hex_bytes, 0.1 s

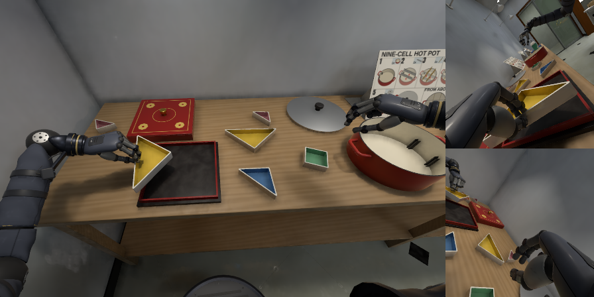R 373 333 391, -37 87 33, -65 -50 58, 15, tips 15 32 125, 24 62 126, 6 62 125, -10 40 66, -21 39 60. L -287 460 369, 49 86 14, -83 51 -21, 0, tips 15 -38 124, 24 -53 125, 7 -53 125, -10 -42 56, -22 -41 51. Base. Camera 559, 0 74 67, 100 0 0

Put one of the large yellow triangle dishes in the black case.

800800800800800800D868008008008008008008008008008008008008008008007DF7D585680286789DFFC800800800800800800800800800800800800800800800800800800
